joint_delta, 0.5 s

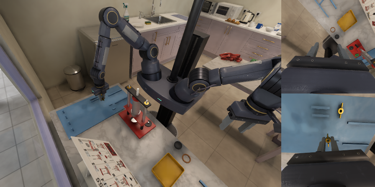R joints 5 46 -8 107 -31 28 102, 441 -255 68, 0 0 -100, -100 -10 0, 17. L joints -56 -38 -53 107 -50 98 43, 253 441 365, 0 0 -100, 65 -76 0, 63. Torso joints 590. Base. Camera 713 362 762, -53 -48 -70, -73 67 9

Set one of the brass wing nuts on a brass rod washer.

R418434584501486625410494 L501500501500500501500500 B500500500
